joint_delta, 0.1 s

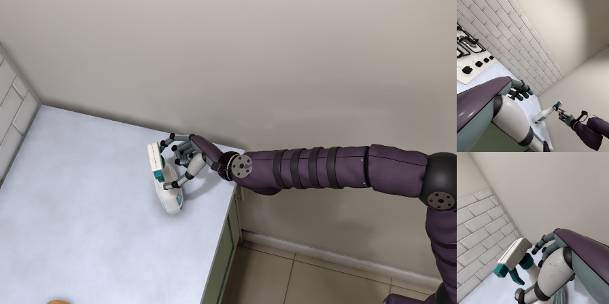R joints 2 18 -3 96 55 -16 2, 753 -316 210, 79 42 -44, 48 -88 4, 50, tips 15 -3 140, 15 87 140, 7 35 80, -9 32 70, -22 32 63. L joints 12 -7 -1 140 109 52 -62, 459 71 245, 24 -97 -3, -97 -24 0, 114, tips 15 24 137, 21 -109 141, 4 -109 141, -13 -110 136, -28 -111 118. Torso joints 495. Camera 415 109 1314, 17 -41 -90, -96 -27 -6

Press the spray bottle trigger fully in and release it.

R493506493489515503487493t500505500i500495500m500500499r500500500l500500500
